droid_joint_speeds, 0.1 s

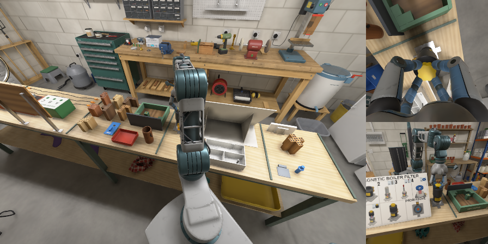R joints 23 5 17 91 1 72 86, 563 -245 174, 0 0 -100, -40 -91 0, 38, tips 0 -29 156, 29 0 157, 0 28 157, -28 0 157. Torso joints 587. Base. Camera 7 117 712, 59 -40 -71, -56 -83 0

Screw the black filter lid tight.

[-0.17, 0.23, 0.02, -0.02, 0.05, 0.01, 1.86, 0.86, 0.000, 0.000, 0.000, 0.000, 0.000, 0.000, 0.000, 0.000, 0.000, 0.000, 0.000, 0.000, 0.008, 0.000, 0.000, 0.00]
